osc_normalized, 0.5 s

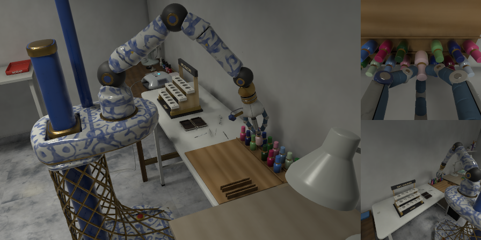R 575 -248 125, 27 -1 -96, 48 87 13, 16, tips 0 -14 147, 15 9 147, -14 8 147. Base. Camera -36 -1220 778, 25 85 -46, 94 -32 -9

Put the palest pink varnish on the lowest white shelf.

[-0.163, 0.550, 0.296, 0.005, 0.020, -0.002, 1.00, 0.000, 0.051, -0.027, -0.064, -0.032, -0.033, 0.058, -0.036, -0.037, 0.000, 0.000, 0.000]
